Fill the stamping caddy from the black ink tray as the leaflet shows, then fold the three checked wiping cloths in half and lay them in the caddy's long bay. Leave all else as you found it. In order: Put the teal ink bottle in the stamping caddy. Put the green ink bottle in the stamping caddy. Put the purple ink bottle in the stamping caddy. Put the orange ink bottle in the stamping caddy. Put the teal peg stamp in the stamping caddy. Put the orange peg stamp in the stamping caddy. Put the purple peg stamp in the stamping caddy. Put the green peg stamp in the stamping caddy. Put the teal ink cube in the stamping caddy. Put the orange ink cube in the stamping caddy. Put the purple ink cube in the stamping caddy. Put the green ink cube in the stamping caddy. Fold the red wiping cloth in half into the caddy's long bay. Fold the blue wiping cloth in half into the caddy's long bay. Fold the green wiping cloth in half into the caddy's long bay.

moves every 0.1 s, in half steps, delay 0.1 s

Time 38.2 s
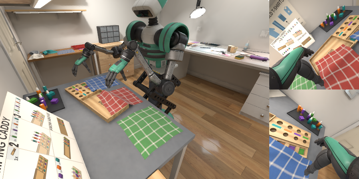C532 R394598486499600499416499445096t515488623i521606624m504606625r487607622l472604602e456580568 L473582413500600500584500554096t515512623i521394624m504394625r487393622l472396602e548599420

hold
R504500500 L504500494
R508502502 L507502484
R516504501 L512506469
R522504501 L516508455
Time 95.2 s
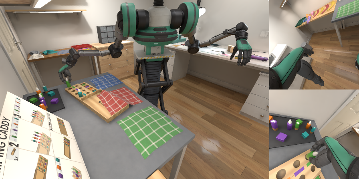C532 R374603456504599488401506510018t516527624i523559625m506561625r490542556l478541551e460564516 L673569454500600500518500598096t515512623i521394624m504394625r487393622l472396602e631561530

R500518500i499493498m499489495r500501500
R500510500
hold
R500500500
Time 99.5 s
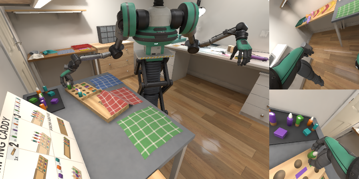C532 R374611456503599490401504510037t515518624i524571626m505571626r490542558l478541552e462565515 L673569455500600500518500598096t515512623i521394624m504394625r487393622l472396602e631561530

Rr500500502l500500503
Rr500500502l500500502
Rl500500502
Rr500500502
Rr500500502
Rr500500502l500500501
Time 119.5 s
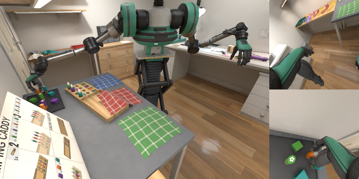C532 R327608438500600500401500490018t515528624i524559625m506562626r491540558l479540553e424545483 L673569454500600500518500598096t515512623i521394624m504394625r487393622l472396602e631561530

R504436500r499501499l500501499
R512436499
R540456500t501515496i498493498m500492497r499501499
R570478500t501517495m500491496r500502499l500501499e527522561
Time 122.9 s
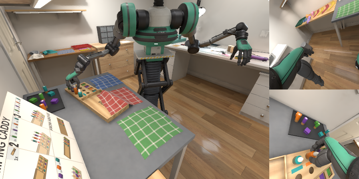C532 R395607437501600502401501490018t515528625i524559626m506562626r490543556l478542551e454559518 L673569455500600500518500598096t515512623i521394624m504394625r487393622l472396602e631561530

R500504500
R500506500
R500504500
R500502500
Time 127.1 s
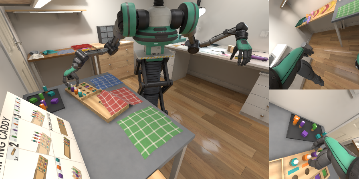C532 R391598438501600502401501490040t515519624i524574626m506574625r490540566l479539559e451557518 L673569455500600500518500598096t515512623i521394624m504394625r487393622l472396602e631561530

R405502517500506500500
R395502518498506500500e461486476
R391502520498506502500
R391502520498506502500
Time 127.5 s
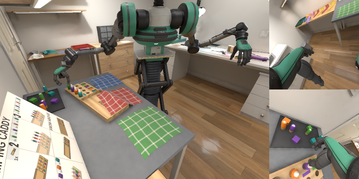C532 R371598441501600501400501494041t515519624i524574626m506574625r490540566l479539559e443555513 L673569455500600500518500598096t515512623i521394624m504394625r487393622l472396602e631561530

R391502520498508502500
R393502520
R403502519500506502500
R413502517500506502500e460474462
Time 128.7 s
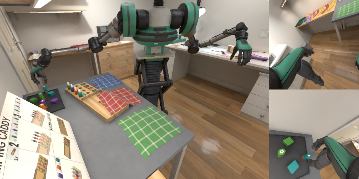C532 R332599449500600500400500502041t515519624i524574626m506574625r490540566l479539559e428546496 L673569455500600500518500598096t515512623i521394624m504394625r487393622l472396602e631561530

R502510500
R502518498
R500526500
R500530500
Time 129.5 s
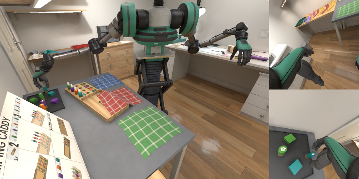C532 R332609449500600500400500502041t515519624i524574626m506574625r490540566l479539559e429549494 L673569455500600500518500598096t515512623i521394624m504394625r487393622l472396602e631561530

R502510500
hold
R500500500
hold
Rt500503500i500497500m500497500
Rt500505500i500494500m500495500
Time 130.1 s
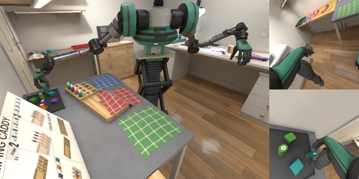C532 R332610449500600500400500502040t515519624i524574626m506574625r490540566l479539559e429549493 L673569455500600500518500598096t515512623i521394624m504394625r487393622l472396602e631561530

hold
Rt500504500i500494500m500495500
Rt500504500i500494500m500495500
Ri500494500m500495500
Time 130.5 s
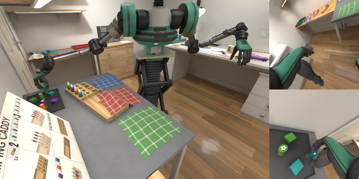C532 R332610449500600500400500502029t515524624i524567626m506568625r490540566l479539559e429549493 L673569455500600500518500598096t515512623i521394624m504394625r487393622l472396602e631561530

Rt500504500i500494500m500495500
Rt500504500i500494500m500495500
Rt500504500i500494500m500495500
Rt500504500i500494500m500495500
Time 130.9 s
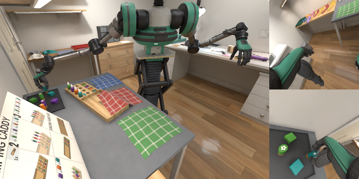C532 R332610449500600500400500502018t515528624i524560626m506562625r490540566l479539559e429549493 L673569455500600500518500598096t515512623i521394624m504394625r487393622l472396602e631561530

Rt500501500i500497500m500499500
Rt500507498i499497498m500498498
Rt501514496i499494497m500495497r500500497l500500498
Rt501516495m500494497l501500497
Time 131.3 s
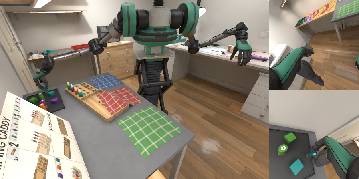C532 R332610449500600500400500502016t515528625i524558626m506561625r490540566l479539559e429549493 L673569455500600500518500598096t515512623i521394624m504394625r487393622l472396602e631561530

Rt501512497m500495498r500500497
R500498500t501511497r500500497l501501498
R500488500r500500497l500500498
R500474500l500500498
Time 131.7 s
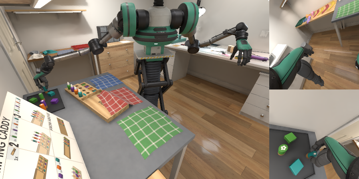C532 R332610449500600500400500502014t515530624i524557625m506561625r490540562l479540556e429549493 L673569455500600500518500598096t515512623i521394624m504394625r487393622l472396602e631561530

R504458500i498494498m500494498r500500497l500500498
R510448499t501512497l500501498
R530442496r500501497l500501498
R552440493t502514496i498493497m499493497l500501498e519502545
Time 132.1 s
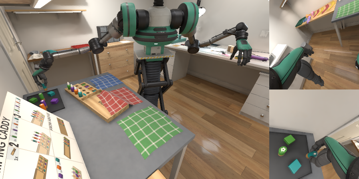C532 R333602449500600500400500502014t515530624i524558625m507561625r490540559l479540554e429548496 L673569454500600500518500598096t515512623i521394624m504394625r487393622l472396602e631561530

R574440492t502516495i498492497m499492497l500501498e525506553
R588444489500502498500r499501499e529508548
R600464488500506498500e536516542
R607486488500508498500r499501499e540520536
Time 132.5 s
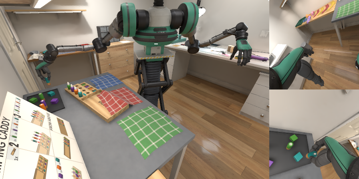C532 R347590447499600500400499502013t515531624i523558625m506561625r490541557l478542551e434550506 L673569455500600500518500598096t515512623i521394624m504394625r487393622l472396602e631561530

R611500488502508496500
R613502486502508496500
R613502486502508496500
R613502486502510496500e533516518
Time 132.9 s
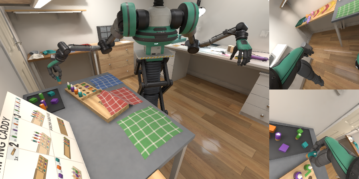C532 R370588445500600501400500508013t515531624i523558625m506561625r490542556l478542551e443554513 L673569455500600500518500598096t515512623i521394624m504394625r487393622l472396602e631561530

R613500486502510496500e529514514
R613500486502508496500e529516510
R613502486502508496500e528518504
R609506486500508498500e524516503
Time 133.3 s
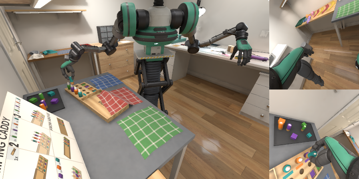C532 R396588442501600501401501515013t515531624i523558625m506561625r490542556l478542551e451558516 L673569455500600500518500598096t515512623i521394624m504394625r487393622l472396602e631561530

R592524489500506498500e524514503
R570546492502504498500e524512503
R540556494e520508503
R518556497e516506505
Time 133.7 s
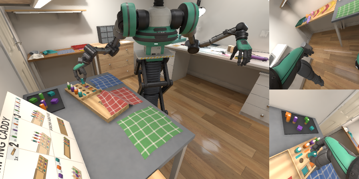C532 R413594439502600502402501519013t515531624i523558625m506561625r490542556l478542551e456561517 L673569454500600500518500598096t515512623i521394624m504394625r487393622l472396602e631561530

R504546500500500498500e510504505
R502534502
R500524500
R500520500
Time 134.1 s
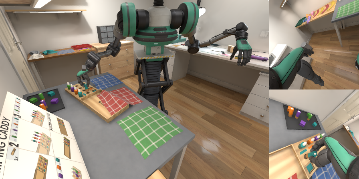C532 R414603439503600502402502519013t515531624i523558625m506561625r490542556l478542551e458561518 L673569455500600500518500598096t515512623i521394624m504394625r487393622l472396602e631561530

hold
hold
R500500500
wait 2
R500500500
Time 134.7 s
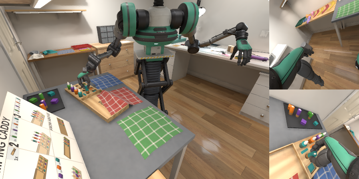C532 R414605439503600502402502519013t515531624i523558625m506561625r490542556l478542551e458561518 L673569455500600500518500598096t515512623i521394624m504394625r487393622l472396602e631561530

R500502500
R500504500t500515495m500492496r500501500
R500506500
R500506500
R500506500
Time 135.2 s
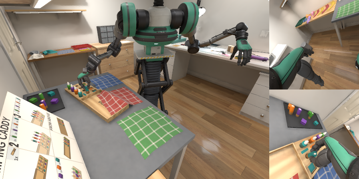C532 R414606439503600502402502519013t515531624i523557625m506561625r490543556l478542551e458562518 L673569455500600500518500598096t515512623i521394624m504394625r487393622l472396602e631561530

R500506500
hold
R500502500
hold
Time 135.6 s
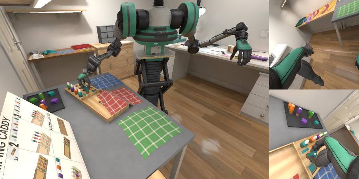C532 R414608439503600502402502519013t515531624i523557625m506561625r490543556l478542551e458562518 L673569455500600500518500598096t515512623i521394624m504394625r487393622l472396602e631561530

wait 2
R500502500
R500506500
R500508500
R500508500
R500506500
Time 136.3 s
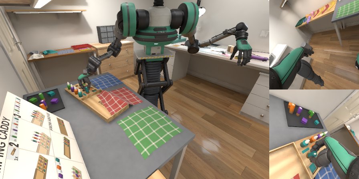C532 R414609439503600502402502519013t515531624i523557625m506561625r490543556l478542551e459562518 L673569455500600500518500598096t515512623i521394624m504394625r487393622l472396602e631561530

R500506500
hold
hold
hold
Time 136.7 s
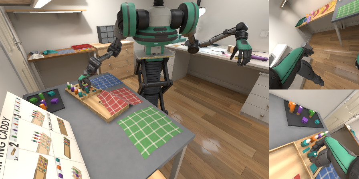C532 R414610439503600502402502519014t515530624i524557625m506561625r490543556l478542551e459562518 L673569455500600500518500598096t515512623i521394624m504394625r487393622l472396602e631561530

Rt501508498i500496499m500496499
Rt500499500i500499500m500499500
Ri500501500m500501500
Rt500499500i499502500m500502500
Rt500499500i500503500m500503500
Rt500498500i500503500m500503500
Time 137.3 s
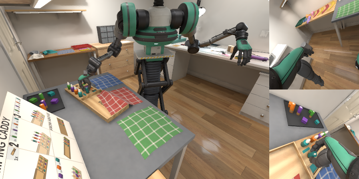C532 R414610439503600502402502519018t515528624i523560625m506563625r490543556l478542551e459562518 L673569455500600500518500598096t515512623i521394624m504394625r487393622l472396602e631561530

Rt500491500i500512500m500509500r500499502l501498502
Rt500491500i500513500m500510500r500498506l501497503
Rt500494500i500511500r500499505l500498505
Rr500499503
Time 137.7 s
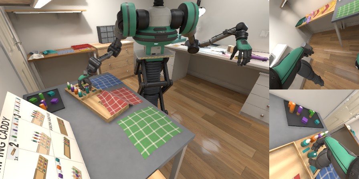C532 R414610439503600502402502519036t515520624i524571625m506572625r490541560l479539553e459562518 L673569455500600500518500598096t515512623i521394624m504394625r487393622l472396602e631561530

Rr500500502l500500502
Rr500500502l501500502
Rr500501503
Rr500500502
Rr500500502l500500502
hold
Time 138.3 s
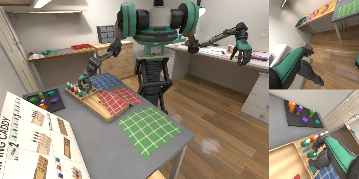C532 R414610439503600502402502519039t515520624i524574625m506574625r490541565l479539559e459562518 L673569455500600500518500598096t515512623i521394624m504394625r487393622l472396602e631561530

Rr500499501
R500494500r500499501
R500482500
R500468500
R500452500e486494501
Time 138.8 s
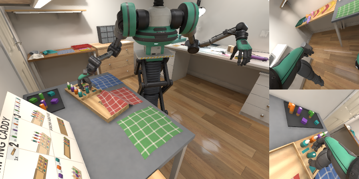C532 R414607439503600501402502519039t515520624i524574625m506574625r490540566l478539559e459562518 L673569455500600500518500598096t515512623i521394624m504394625r487393622l472396602e631561530

R491448490500498500500e477494491
R477456477500496500500e471498480
R458474460500492500500e464502464
R437490445500488500500e455502452
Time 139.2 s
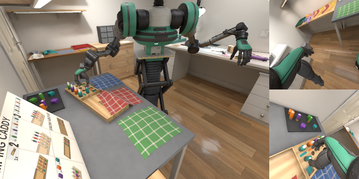C532 R411598437502600501401502517039t515520624i524574625m506574625r490540566l478539559e455561516 L673569455500600500518500598096t515512623i521394624m504394625r487393622l472396602e631561530

R424500434500486500500e451500443
R418502428498484500500e448494439
R416502425498484502500e450490437
R414502423498484502500e452486435
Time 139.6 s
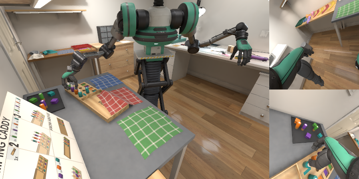C532 R393598421502600502400502505039t515520624i524574625m506574625r490540566l478539559e442560501 L673569454500600500518500598096t515512623i521394624m504394625r487393622l472396602e631561530

R416504423498482502500e454482432
R416504425498482502500e458478432
R420504428498484502500e462476434
R426502434496486502500e468474436
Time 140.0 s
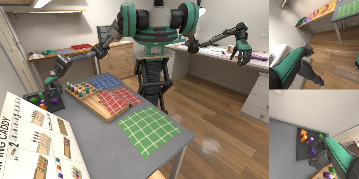C532 R376599406502600502400502493039t515520624i524574625m506574625r490540566l478539559e433556486 L673569454500600500518500598096t515512623i521394624m504394625r487393622l472396602e631561530

R437504443496488502500
R447502453498490504500
R460502466498492504500
R473502475498494502500
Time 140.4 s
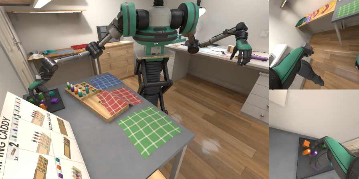C532 R365599396501600501401501487039t515520624i524574625m506574625r490540566l478539559e429552477 L673569454500600500518500598096t515512623i521394624m504394625r487393622l472396602e631561530

R485502487
hold
hold
hold
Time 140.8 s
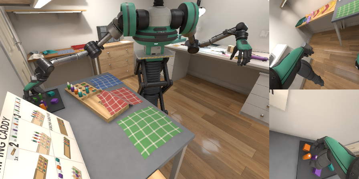C532 R362599394500600500401500485039t515520624i524574625m506574625r490540566l478539559e428550473 L673569454500600500518500598096t515512623i521394624m504394625r487393622l472396602e631561530

R500510500500498500500
R500518500
R502526500
R502528500
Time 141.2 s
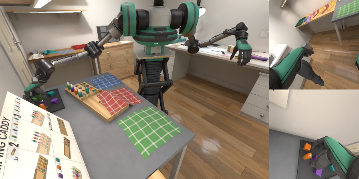C532 R362602394500600500401500484039t515520624i524574625m506574625r490540566l478539559e428551473 L673569455500600500518500598096t515512623i521394624m504394625r487393622l472396602e631561530

R500532502
R500530502
R500526500
R500520500
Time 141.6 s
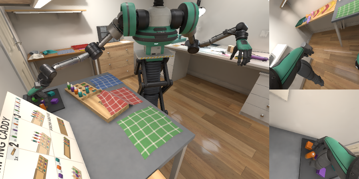C532 R362608394500600500401500484039t515520624i524574625m506574625r490540566l478539559e430552472 L673569455500600500518500598096t515512623i521394624m504394625r487393622l472396602e631561530

hold
hold
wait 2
Rt500502500i500497500m500497500
Rt500505500i500495500m500495500
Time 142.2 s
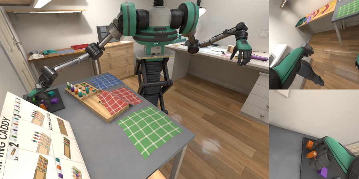C532 R362610394500600500401500484039t515520624i524574625m506574625r490540566l478539559e430553472 L673569455500600500518500598096t515512623i521394624m504394625r487393622l472396602e631561530

Ri500495500
Rt500504500i500495500m500495500
Rt500503500i500495500m500495500
Rt500503500i500495500m500495500
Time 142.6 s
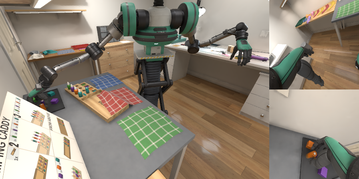C532 R362610394500600500401500484029t515524624i524568625m506569625r490540566l478539559e430553472 L673569455500600500518500598096t515512623i521394624m504394625r487393622l472396602e631561530

Rt500504500i500495500m500495500
Rt500504500i500495500m500495500
Rt500504500i500495500m500495500
Rt500504500i500494500m500495500
